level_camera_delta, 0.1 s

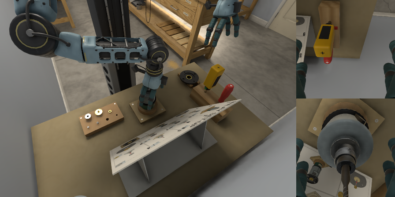R 28 494 393, -1 100 1, 44 -1 90, 112, tips 19 -64 131, 19 65 131, -19 65 131, -19 -65 132. L 302 321 550, 17 95 -25, 83 0 55, 112, tips 19 66 131, 19 -66 131, -19 -66 131, -19 66 131. Base. Camera 1442, 2 80 60, 100 -2 0

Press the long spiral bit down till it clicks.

R499451500499500499479t500510500i500488500m500488500r500512500 L500500499i500500500
